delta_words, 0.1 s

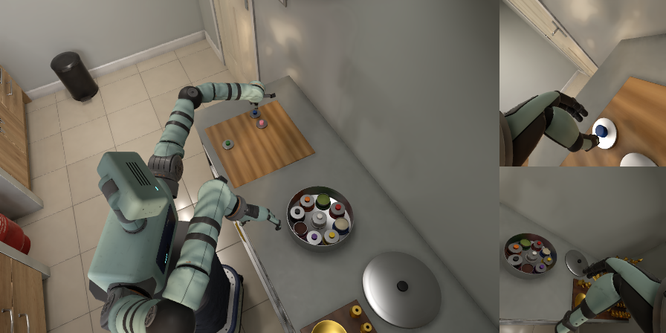R -53 865 392, 0 100 0, 100 0 -8, 81, tips 13 -10 103, 18 89 104, 3 90 105. L -85 1160 1145, 0 100 -1, 31 -1 -95, 34, tips 12 -16 105, 18 -63 105, 3 -63 105. Base. Camera 1232, -8 82 56, 100 9 0

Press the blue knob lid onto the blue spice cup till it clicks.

R right 0 L down 1 tipaway 0 open 1t500500500i500500500m500500500 B500500500
